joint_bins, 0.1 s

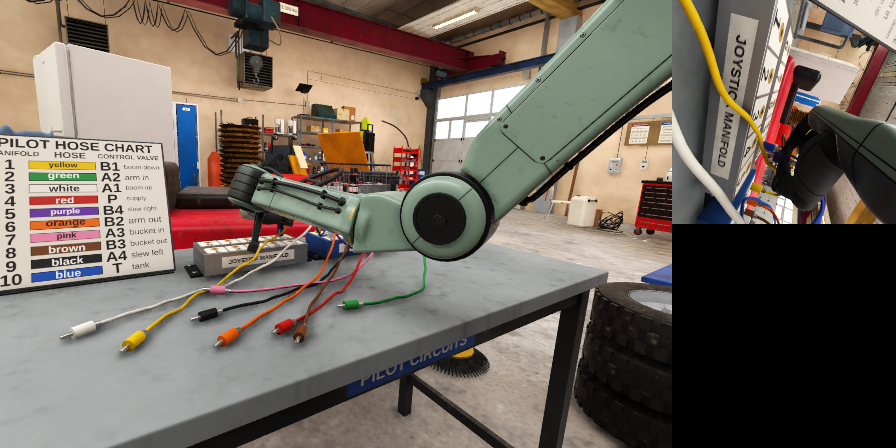R joints -13 33 65 -66 -57 -4, 825 -42 954, 19 -91 -37, 98 19 5, 0, tips 22 41 128, 24 68 131, 8 53 76, -14 51 68. Torso joints 650. Camera 133 435 1100, 71 -68 -18, -69 -73 4

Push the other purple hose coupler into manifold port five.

129 125 131 129 128 127 0 128 128 128 128 128 128 128 128 128 128 128 128 128
